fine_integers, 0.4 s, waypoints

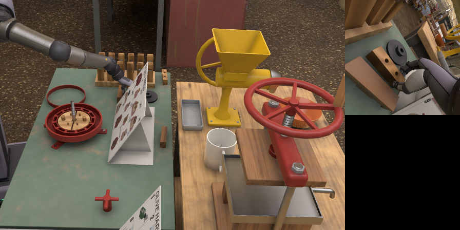R 622 -211 35, -4 -10 -99, 96 -29 0, 21, tips 13 23 104, 20 56 105, 6 56 105, -8 34 50. Base. Camera 300 -1901 1225, 25 76 -60, 96 -27 6
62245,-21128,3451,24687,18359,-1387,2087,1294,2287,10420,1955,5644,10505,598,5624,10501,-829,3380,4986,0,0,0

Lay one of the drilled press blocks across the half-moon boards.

62272,-21162,9916,24687,18363,-1385,611,1401,4097,9885,1859,4826,10210,533,4673,10138,-829,3479,4821,-4,-6,1
